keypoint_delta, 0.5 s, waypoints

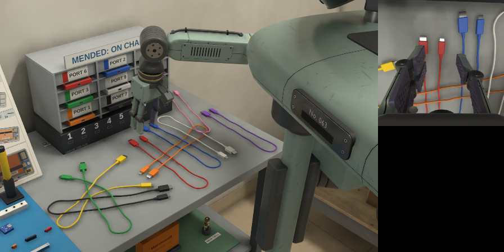R -105 669 1119, -12 99 12, 72 0 69, 46. Base. Camera 737, 1 52 85, 100 -2 0

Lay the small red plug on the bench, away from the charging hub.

R499536499519501521485501481 B500500500
